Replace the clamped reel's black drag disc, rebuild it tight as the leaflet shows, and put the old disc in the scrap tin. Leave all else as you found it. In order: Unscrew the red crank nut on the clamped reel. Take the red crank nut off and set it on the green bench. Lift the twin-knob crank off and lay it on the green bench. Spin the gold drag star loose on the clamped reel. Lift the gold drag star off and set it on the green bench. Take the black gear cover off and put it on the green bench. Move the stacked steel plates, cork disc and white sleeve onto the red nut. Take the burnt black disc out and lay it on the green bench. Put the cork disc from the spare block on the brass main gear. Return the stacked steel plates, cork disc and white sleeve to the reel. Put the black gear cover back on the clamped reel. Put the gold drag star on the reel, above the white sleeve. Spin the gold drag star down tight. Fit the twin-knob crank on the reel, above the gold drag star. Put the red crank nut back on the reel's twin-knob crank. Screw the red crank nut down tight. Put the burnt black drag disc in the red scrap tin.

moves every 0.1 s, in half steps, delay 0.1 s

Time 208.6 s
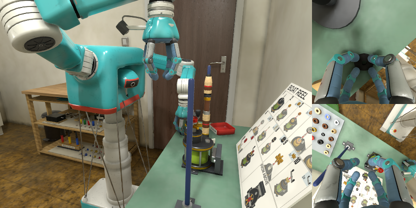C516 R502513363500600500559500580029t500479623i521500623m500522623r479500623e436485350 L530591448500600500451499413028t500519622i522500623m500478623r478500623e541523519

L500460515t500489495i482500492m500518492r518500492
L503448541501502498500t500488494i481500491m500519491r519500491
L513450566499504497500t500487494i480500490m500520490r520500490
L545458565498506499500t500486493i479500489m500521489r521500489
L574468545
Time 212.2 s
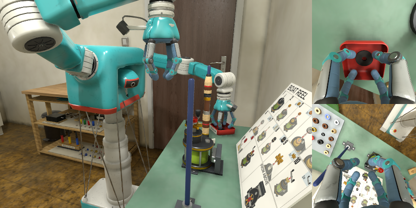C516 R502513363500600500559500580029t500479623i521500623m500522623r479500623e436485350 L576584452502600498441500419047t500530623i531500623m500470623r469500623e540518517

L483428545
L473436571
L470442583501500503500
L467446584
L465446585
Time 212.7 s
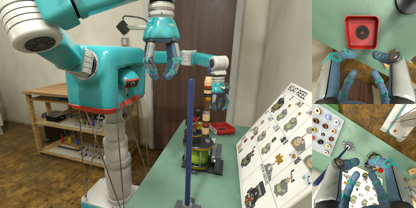C516 R502513363500600500559500580029t500479623i521500623m500522623r479500623e436485350 L572566467502600498441500419047t500530623i531500623m500470623r469500623e549508538

L464446587503502504500
L467448586
L467448584
L468450582
L472454575502500501500
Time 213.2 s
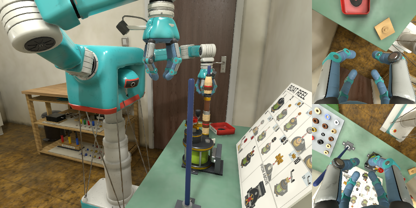C516 R502513363500600500559500580029t500479623i521500623m500522623r479500623e436485350 L563552491501600499441500420047t500530623i531500623m500470623r469500623e550499564

L477462558
L483472541501500503500
L491486520
hold
hold
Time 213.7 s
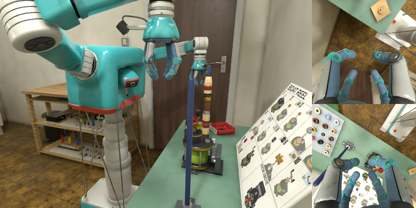C516 R502513363500600500559500580029t500479623i521500623m500522623r479500623e436485350 L558544505500600500441500420047t500530623i531500623m500470623r469500623e547494577

hold
hold
hold
hold
hold
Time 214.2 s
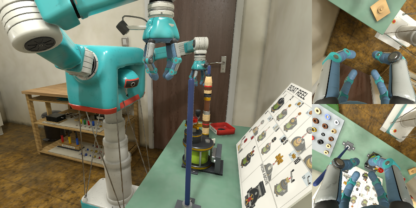C516 R502513363500600500559500580029t500479623i521500623m500522623r479500623e436485350 L558544505500600500441500420047t500530623i531500623m500470623r469500623e547495577

hold
hold
hold
hold
hold
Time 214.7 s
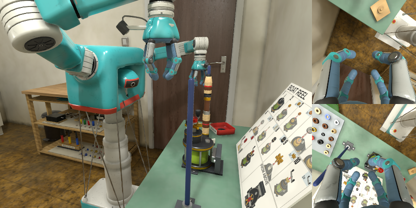C516 R502513363500600500559500580029t500479623i521500623m500522623r479500623e436485350 L558544505500600500441500420047t500530623i531500623m500470623r469500623e547495577

done
